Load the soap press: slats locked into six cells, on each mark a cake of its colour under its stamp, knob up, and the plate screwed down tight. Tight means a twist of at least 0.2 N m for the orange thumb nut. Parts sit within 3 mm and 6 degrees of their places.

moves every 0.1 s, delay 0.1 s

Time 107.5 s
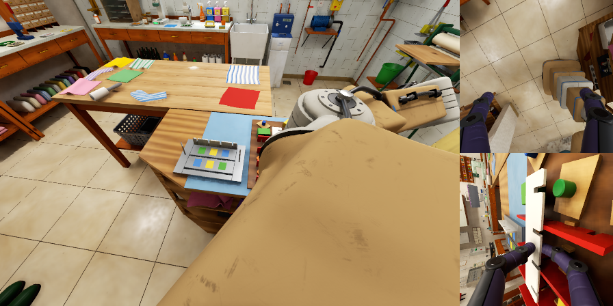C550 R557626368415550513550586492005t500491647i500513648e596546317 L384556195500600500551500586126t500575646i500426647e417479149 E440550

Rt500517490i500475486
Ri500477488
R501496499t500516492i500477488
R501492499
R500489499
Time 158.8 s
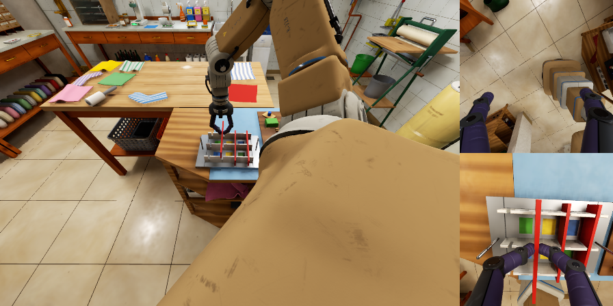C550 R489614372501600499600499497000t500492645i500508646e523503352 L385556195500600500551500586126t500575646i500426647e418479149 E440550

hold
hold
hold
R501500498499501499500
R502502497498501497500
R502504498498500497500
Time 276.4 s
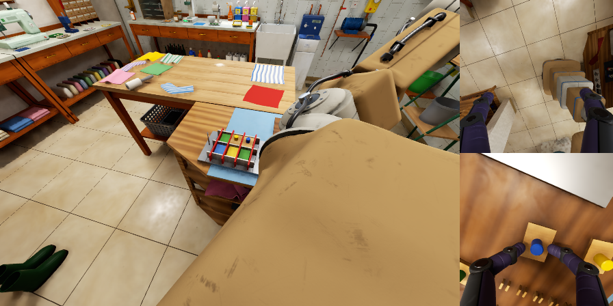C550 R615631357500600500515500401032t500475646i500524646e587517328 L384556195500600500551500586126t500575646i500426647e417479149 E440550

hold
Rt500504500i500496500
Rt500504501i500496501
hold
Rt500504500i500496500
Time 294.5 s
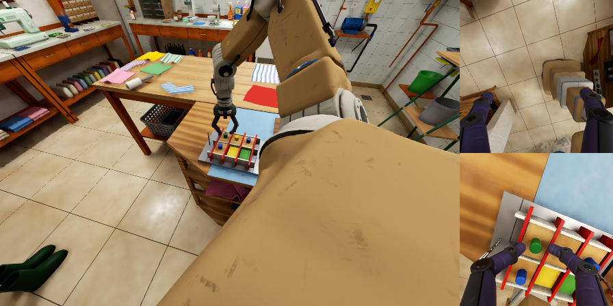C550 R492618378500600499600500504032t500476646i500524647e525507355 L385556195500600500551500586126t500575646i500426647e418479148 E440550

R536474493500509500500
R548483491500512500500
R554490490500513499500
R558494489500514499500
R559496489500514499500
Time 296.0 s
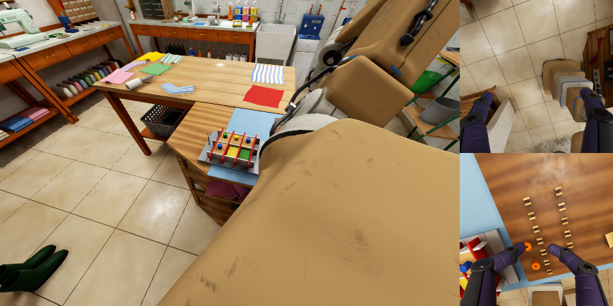C550 R571607364499600499581500441032t500476646i500524647e574494327 L385556195500600500551500586126t500575646i500426647e417479149 E440550

R546498490501511499500
R532498493501508499500
R519498495500505500500
hold
R502499499
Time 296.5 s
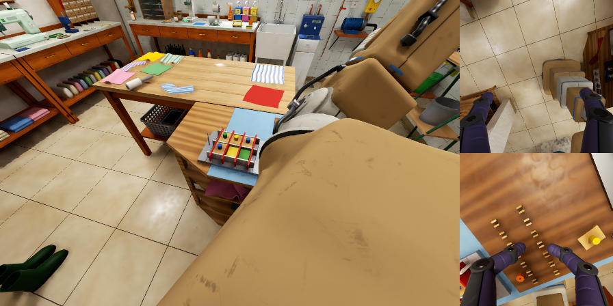C550 R591607361499600500569501428032t500476646i500524647e578495322 L384556195500600500551500586126t500575646i500426647e417479149 E440550

hold
hold
B500501497
B502503485
B505507468
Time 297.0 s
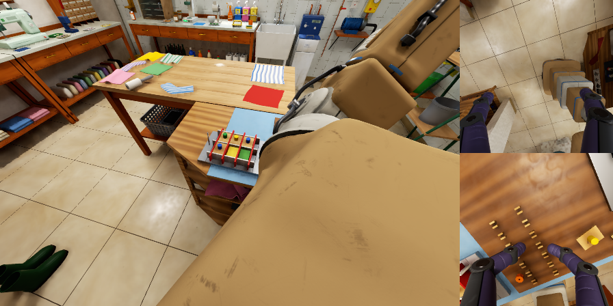C550 R591607360499600500569500428032t500476646i500524647e579495322 L384556195500600500551500586126t500575646i500426647e417479149 E440550

R500498498 B508511452
B510513441
B511514437
B509513442
B507510452
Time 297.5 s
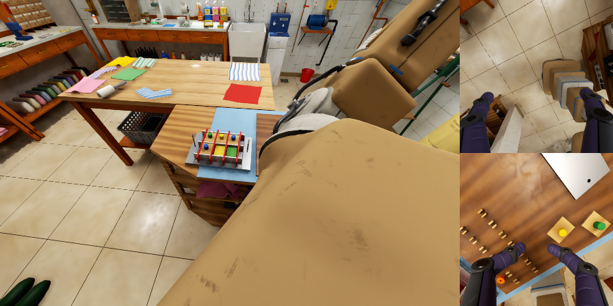C550 R591607360499600500569500428032t500476646i500524647e579495322 L384556195500600500551500586126t500575646i500426647e417480149 E440550

B505506469
hold
hold
hold
hold
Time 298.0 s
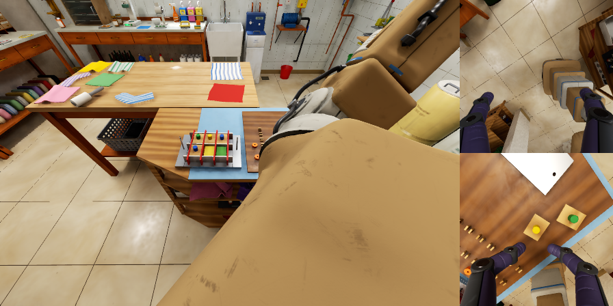C550 R592607360499600500569500428032t500476646i500524647e579495322 L385556195500600500551500586126t500575646i500426647e417479149 E440550

hold
R500504499
R500511499
R499521499
R499527499
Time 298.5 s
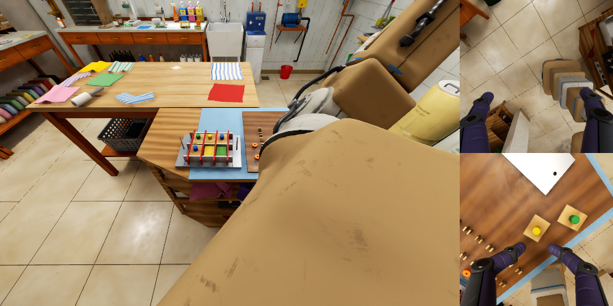C550 R592610361499600500569500427032t500476646i500524647e579497323 L384556195500600500551500586126t500575646i500426647e417479149 E440550

R499530499501500499500
R500529499
R500526499
R500523498
R500518499
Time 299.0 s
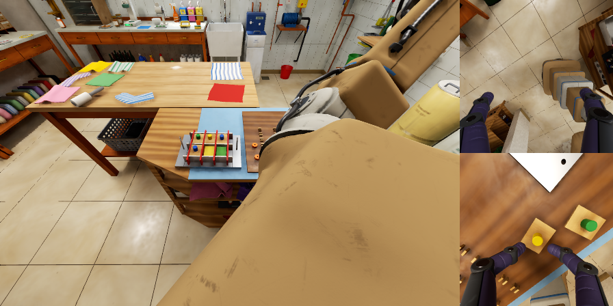C550 R591625361500600500569500427032t500476646i500524647e582507329 L384556195500600500551500586126t500575646i500426647e417480149 E440550

R500512498
R500505499
hold
hold
hold
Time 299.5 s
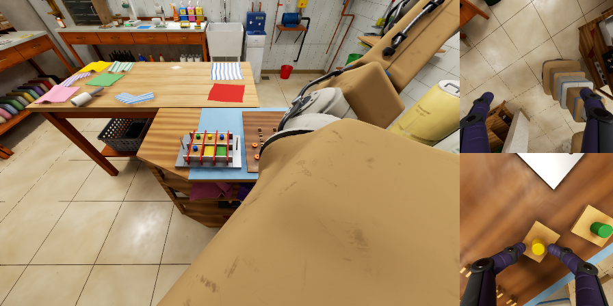C550 R591631361500600500569500427032t500476646i500524647e582512332 L384556195500600500551500586126t500575646i500426647e417480149 E440550

R501499498t500505500i500494500
hold
Rt500505500
R500498499t500505500i500494500
Rt500505500i500494500
Rt500505500i500494500
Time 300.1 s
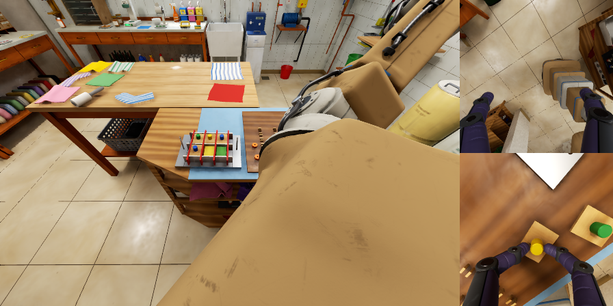C550 R591631361500600500569500427019t500483646i500518647e582512332 L384556195500600500551500586126t500575646i500426647e417479149 E440550

Rt500503499i500495498
Rt500509496i500486494
Rt500515493i500477489
Rt500517492i500475488
R500495499t500517492i500474487
R500489499i500474488
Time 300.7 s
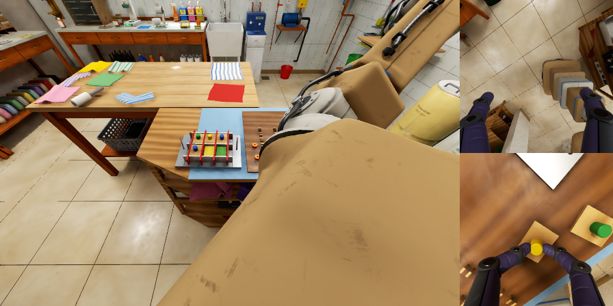C550 R591631361500600500569500427014t500485646i500515646e582511332 L384556195500600500551500586126t500575646i500426647e417479149 E440550

R500479498
R498467498500499500500
R495458498500498500500
R490456498500497501500e492470483
R481459498499494501500e490472484
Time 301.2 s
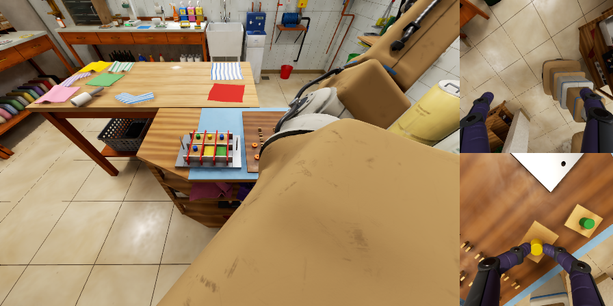C550 R590618361501600501570500428013t500485645i500515646e580502327 L384556195500600500551500586126t500575646i500426647e417479149 E440550

R469462498499490500500
R458473498500486500500
R450486498500484501500
R445495500499483501500
R444499503499482501500
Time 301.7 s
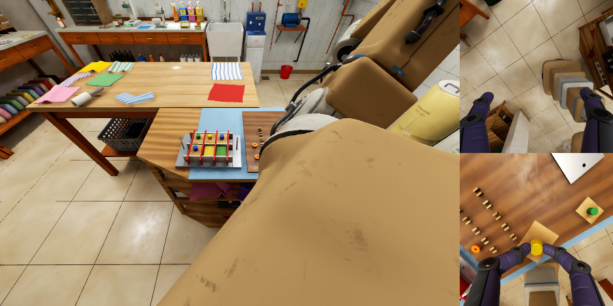C550 R573603361501600501582500443013t500485645i500515646e573489323 L384556195500600500551500586126t500575646i500426647e417479150 E440550

R445499506500482501500
R445499508500482501500
R446499508500483501500
R445499507500483501500
R445498503500483501500
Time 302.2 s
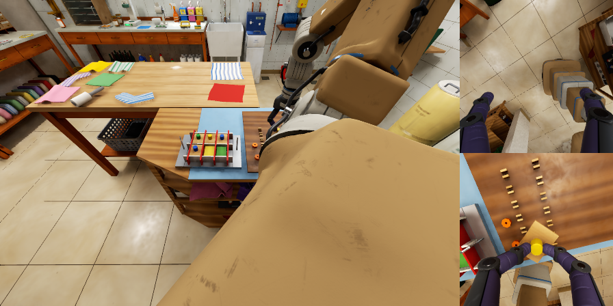C550 R544603364500600500596500472013t500485645i500515646e563490333 L385556195500600500551500586126t500575646i500426647e417479149 E440550

R444498499500482501500
R444498495501483501500
R445498492501483501500
R444498489500483501500e459501514
R444498489500483501500e455501511
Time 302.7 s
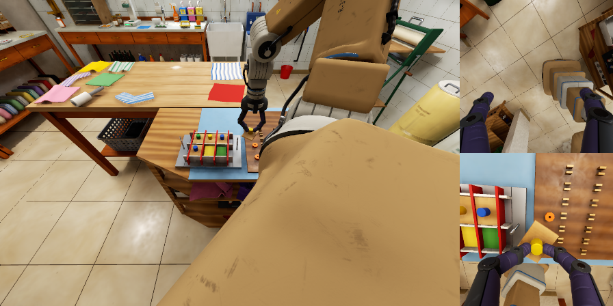C550 R515603364500600500600500503013t500485645i500515646e549493343 L385556195500600500551500586126t500575646i500426647e418479149 E440550

R444498489500482501500e460507511
R444498490500481501500e464514513
R448501491500483501500e464517512
R451508492500484501500e461518510
R459516492500486501500e463520508
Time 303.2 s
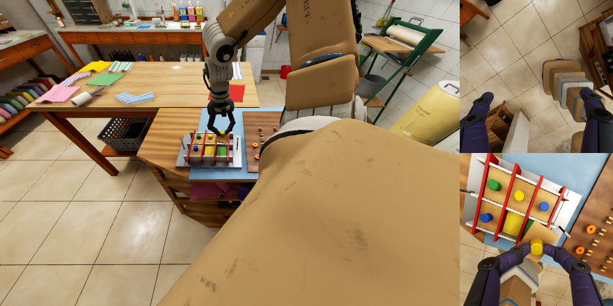C550 R487603360501600500594499534013t500485645i500515646e528497349 L385556195500600500551500586126t500575646i500426647e418479149 E440550

R473523494500491501500e470520507
R485525496500495502500
R494521498
R499512500501499501500
hold
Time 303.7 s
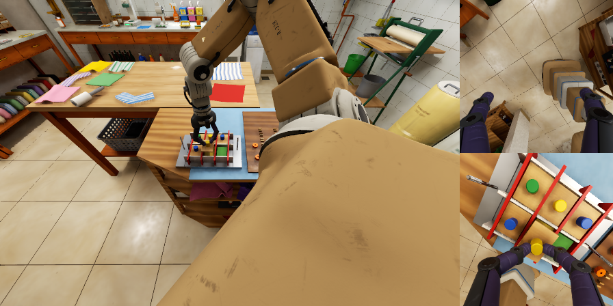C550 R473615357500600500588500547013t500485645i500515646e514506352 L385556195500600500551500586126t500575646i500426647e418480148 E440550

hold
R501499499500500501500
R501499499
hold
hold
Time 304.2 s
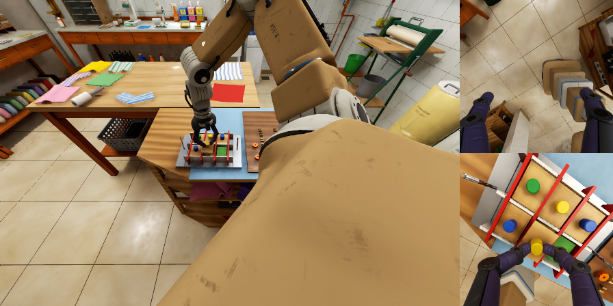C550 R473616358499600500588500548013t500485645i500515646e514507353 L385556195500600500551500586126t500575646i500426647e418480149 E440550

hold
R502498499
hold
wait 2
R501500499500499500500
R501502499501498499500
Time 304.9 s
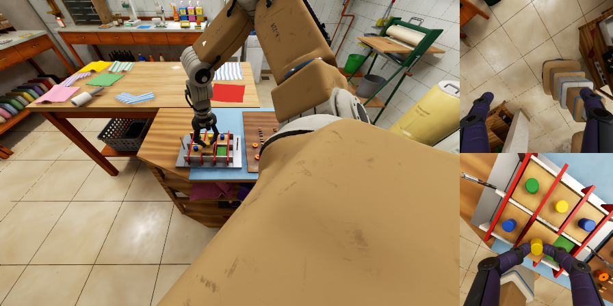C550 R473616358499600500588500548013t500485645i500515646e514507353 L385556195500600500551500586126t500575646i500426647e418480149 E440550

R501504499502497499500
R501504499
R502504499501498499500
R502504499
R501504499500500500500
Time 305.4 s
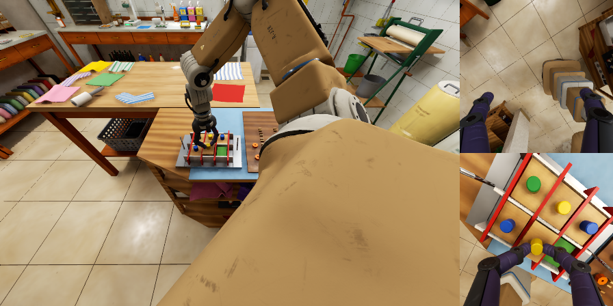C550 R474619358501600502586498551013t500485645i500515646e512508353 L385556195500600500551500586126t500575646i500426647e418480149 E440550

R501504499
R501504499
R500504499
R500503499
hold
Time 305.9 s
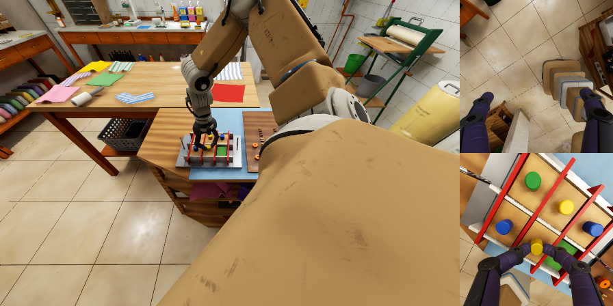C550 R474622358501600502586498551013t500485645i500515646e511510353 L385556195500600500551500586126t500575646i500426647e418480149 E440550

hold
Rt500514494i500478490
Rt500506498i500490497
Rt500499500i500501500
Rt500497500i500503500
R501500499t500496500i500504500
Rt500492500i500508500
hold
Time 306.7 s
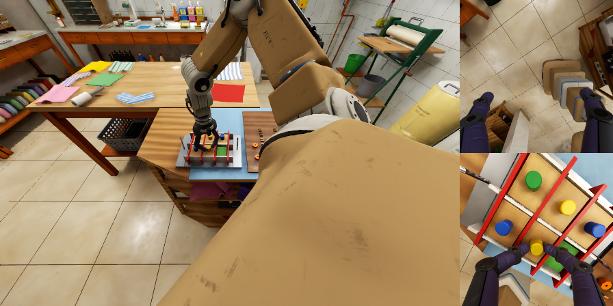C550 R474622357501600502586498551023t500480646i500520647e510510353 L385556195500600500551500586126t500575646i500426647e418480149 E440550

Ri500504500
Rt500499500
R501493499
R502487500
R507477500500501500500
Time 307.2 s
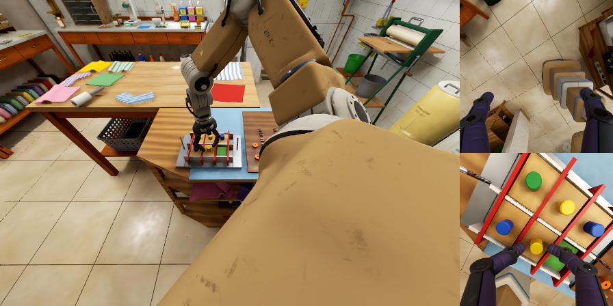C550 R474620358501600502586498551032t500476646i500524647e511509353 L385556195500600500551500586126t500575646i500426647e418480149 E440550

R513468501500503500500
R526468504500507500500
R540473507500511500500
R550485509500514500500
R555493510500515500500
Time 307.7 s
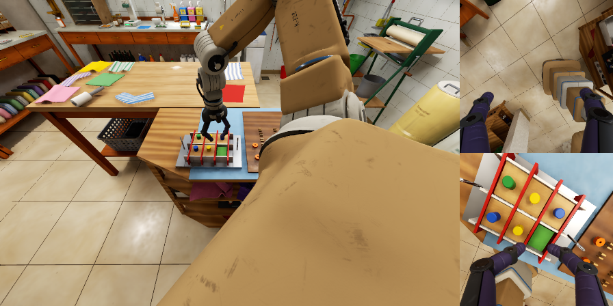C550 R486608360500600502591499541032t500476646i500524647e526502352 L385556195500600500551500586126t500575646i500426647e418480149 E440550

R556498509500515499500
R556499507500515499500
R557499506500514499500
R556499504500513499500
R557499503500513499500
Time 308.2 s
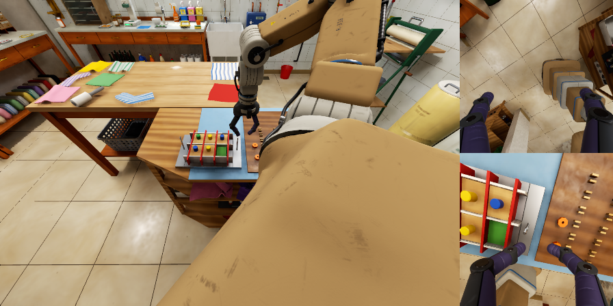C550 R514607364499600501599500516032t500476646i500524647e555507350 L385556195500600500551500586126t500575646i500426647e418480149 E440550

R558498503500513498500
R558498501500513499500
R556498498500513499500
R556499493500513499500
R555499488500513500500
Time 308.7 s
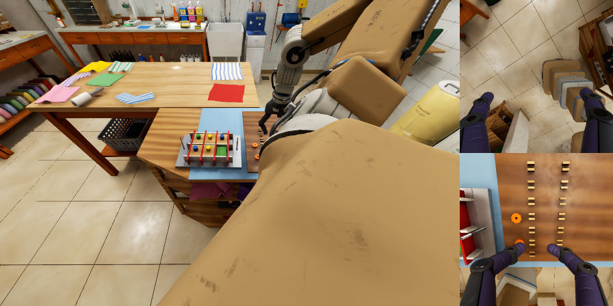C550 R543607365500600501600500493032t500476646i500524647e571500336 L385556195500600500551500586126t500575646i500426647e417480149 E440550

R554498484500514500500
R553498480500514500500
R553498479500514499500
R552498480500514499500
R553498484500514500500
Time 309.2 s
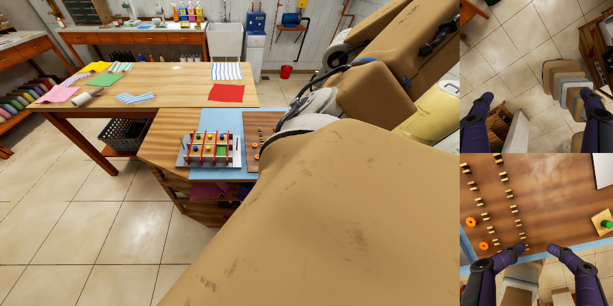C550 R570607356500600501595500469032t500476646i500524647e580495321 L385556195500600500551500586126t500575646i500426647e417480149 E440550

R554499488500514500500
R555499491499515500500
R556500493499515499500
R551505496500513499500
R548510497500512499500
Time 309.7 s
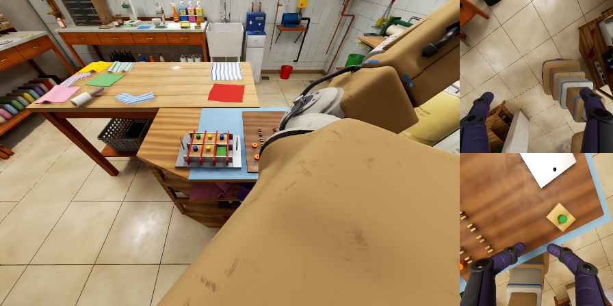C550 R598608351500600500584500445032t500476646i500524647e585497312 L384556195500600500551500586126t500575646i500426647e417480149 E440550

R538517497500509499500
R527523498500507499500
R514523498
R506518499
R501508499
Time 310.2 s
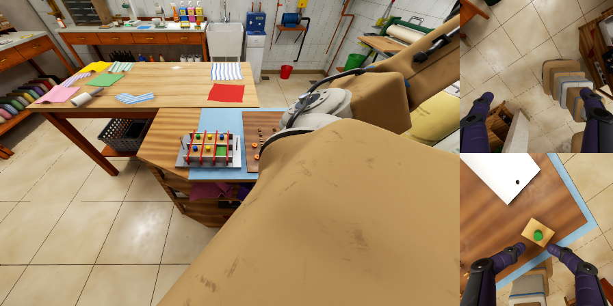C550 R613618350500600499576500435032t500476646i500524647e590507315 L384556195500600500551500586126t500575646i500426647e417480149 E440550

R500502499
hold
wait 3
R499498498
hold
hold
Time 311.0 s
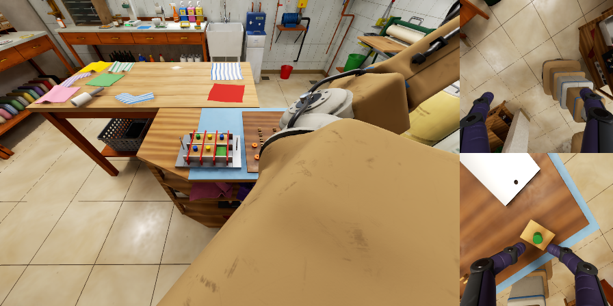C550 R613620350500600499576499435032t500476646i500524647e591509315 L384556195500600500551500586126t500575646i500426647e417480149 E440550

hold
R500505498e504507498
R500512497e505512499
R500519497
R500522497500501500500
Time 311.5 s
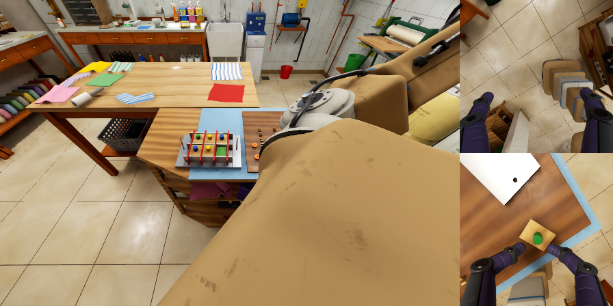C550 R613622350500600499576499435032t500476646i500524647e592511315 L384556195500600500551500586126t500575646i500426647e417480149 E440550

R500520498
R500513499
R500505499
hold
hold
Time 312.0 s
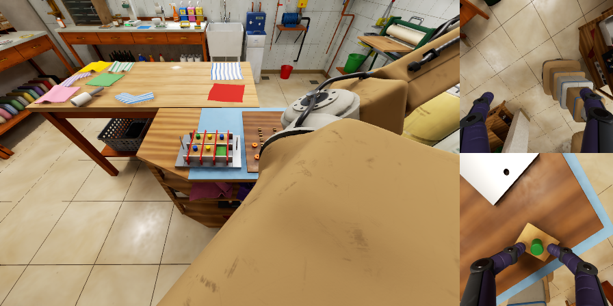C550 R613631349500600499576499435032t500476646i500524647e593517317 L384556195500600500551500586126t500575646i500426647e417479149 E440550

hold
Rt500504500i500494500
hold
Rt500504500
Rt500504500i500494500
Rt500504500i500494500
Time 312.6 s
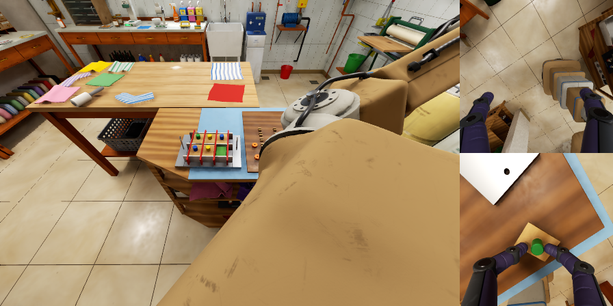C550 R613631349500600499576499435023t500479646i500519647e593517317 L384556195500600500551500586126t500575646i500426647e417479149 E440550

Rt500504500
Rt500502500i500499499
Rt500506498i500490496
Rt500512495i500480491
Rt500517492i500473487
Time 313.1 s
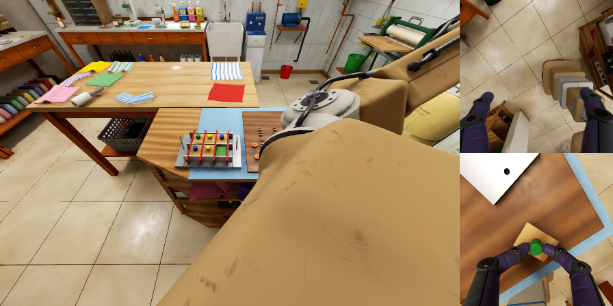C550 R613631349500600499576499435016t500483646i500515647e593517317 L384556195500600500551500586126t500575646i500426647e417479149 E440550

R500498499i500475488
R500493499i500475488
R500485499
R499473499
R496463498
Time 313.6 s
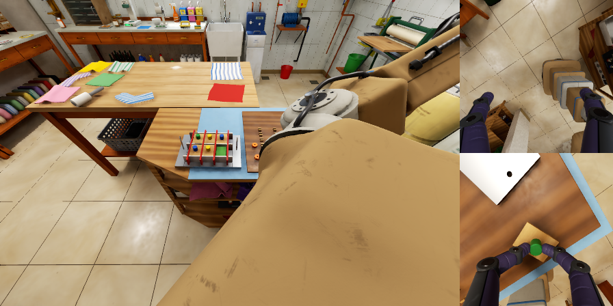C550 R613627349500600499576499435013t500484645i500514646e593515316 L384556195500600500551500586126t500575646i500426647e417479149 E440550

R492457498500501500500
R486457500
R475461501500502501500
R463466502500503501500e488474488
R453478502500504501500
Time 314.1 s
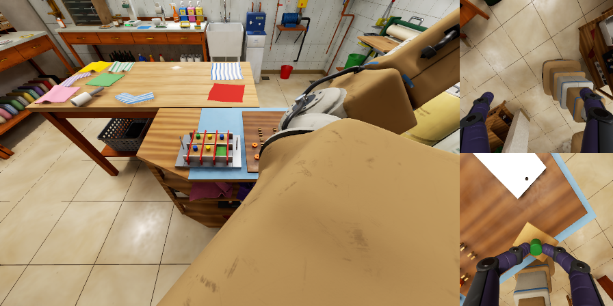C550 R604607350501600500574499433013t500484645i500514646e587500311 L384556195500600500551500586126t500575646i500426647e417479149 E440550

R448490503500504501500
R445498506499505501500
R445499510499505501500
R447499513500505501500
R448499516500505501500
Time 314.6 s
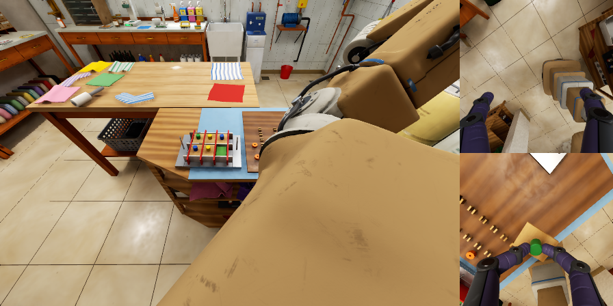C550 R577603354501600499569499427013t500484645i500514646e583494313 L384556195500600500551500586126t500575646i500426647e417479150 E440550

R448499518500504501500
R447499518500504500500
R447499514500504500500
R447499510500505501500e486513529
R446498507501505501500
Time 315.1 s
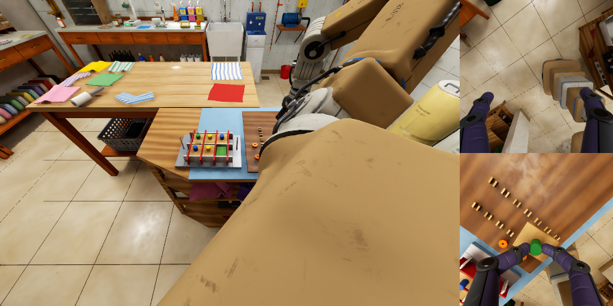C550 R550603363501600499563498422013t500484645i500514646e575496328 L385556195500600500551500586126t500575646i500426647e417479149 E440550

R445498504501504501500
R446499501500504501500
R444499499500504501500
R445498496500504500500
R445498493500504500500
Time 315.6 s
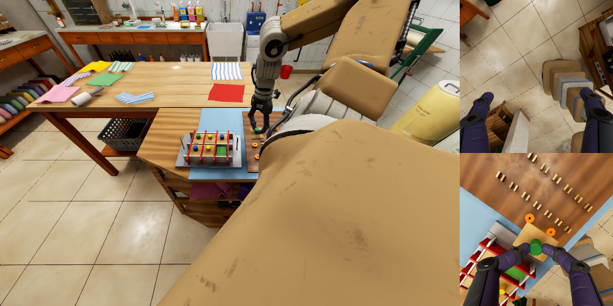C550 R522603365501600499556499417013t500484645i500514646e565505343 L385556195500600500551500586126t500575646i500426647e418479149 E440550

R445498489500504501500e457505521
R446499487500504501500
R449504485500504501500
R455511485500503502500
R467520488500502502500
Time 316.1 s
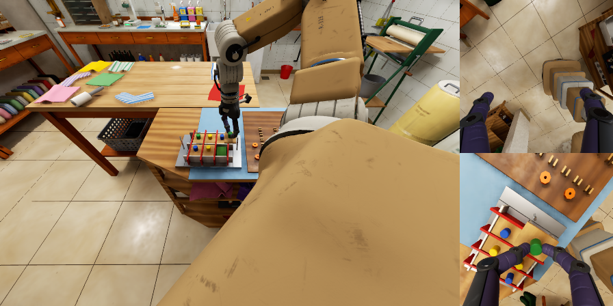C550 R495605360502600499550498413013t500484645i500514646e543506353 L385556195500600500551500586126t500575646i500426647e418479149 E440550

R479525493
R489522496500501502500
R495515498
R499507499
hold
